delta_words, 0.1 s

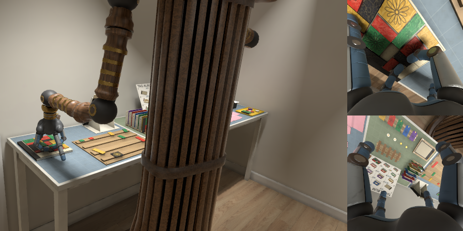R 76 223 1825, 0 100 0, -83 0 -56, 195, tips 0 -110 179, 109 0 179, 0 109 179, -109 0 179. L -575 650 1275, -3 100 3, 67 0 74, 20, tips 0 20 163, 138 0 165, 0 -19 163, -141 0 161. Base. Camera 1470, 3 29 96, 99 -11 0

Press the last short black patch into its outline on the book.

R right 0 tipaway 0 L right 0 open 6t500502500i504500497m500497500r497500498 B500500500
